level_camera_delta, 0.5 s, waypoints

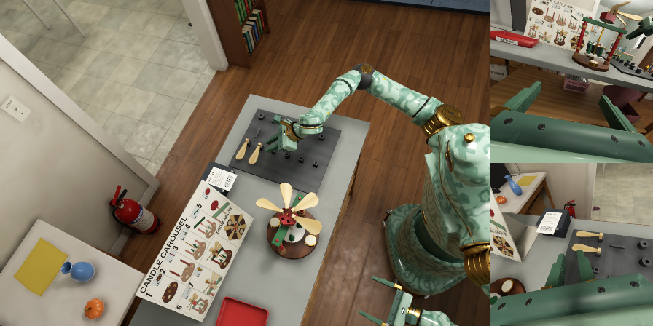R -131 1081 632, -76 65 4, 3 -4 100, 23. L 165 1246 111, -87 17 46, 46 -3 89, 110. Base. Camera 1263, -18 87 46, 98 20 0

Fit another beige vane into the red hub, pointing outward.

R461582579503548497500 L500500500 B500500500
